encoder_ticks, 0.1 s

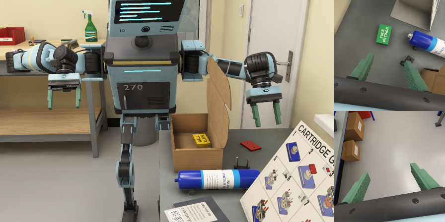R joints 138 65 -86 127 -113 75 60, 555 -273 208, 70 6 -71, 9 -100 0, 86. L joints 117 57 -61 84 -115 87 30, 663 445 173, 49 11 -86, 15 -99 -4, 64. Torso joints 281. Base. Camera 1671 62 616, -93 3 -36, 4 100 0
3620,2789,1072,3488,758,2907,2726,86,3378,2694,1354,3008,740,3040,2392,64,281,0,0,2048

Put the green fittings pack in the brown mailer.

3620,2790,1072,3488,759,2906,2725,86,3378,2695,1354,3010,740,3040,2393,64,281,2,17,2016
